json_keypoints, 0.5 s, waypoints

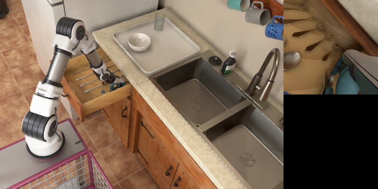R 492 -621 746, -13 2 -99, 17 -98 -4, 19, tips 17 23 107, 17 69 107, 6 44 65, -10 41 58. Camera -524 -4 2121, 50 -40 -76, -55 -83 7
{"arm": {"points": [507.6, -623.7, 864.6, 488.5, -602.2, 746.5, 495.1, -640.1, 744.8], "thumb": [16.7, 23.0, 106.7], "index": [17.0, 69.4, 107.4], "middle": [6.4, 43.6, 64.7], "ring": [-9.6, 41.4, 57.6]}}

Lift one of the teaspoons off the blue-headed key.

{"arm": {"points": [508.4, -627.0, 839.5, 489.6, -614.3, 721.1, 496.1, -636.9, 719.9], "thumb": [16.8, 26.0, 105.8], "index": [17.3, 64.9, 105.9], "middle": [6.4, 44.6, 62.7], "ring": [-10.6, 42.4, 56.6]}}
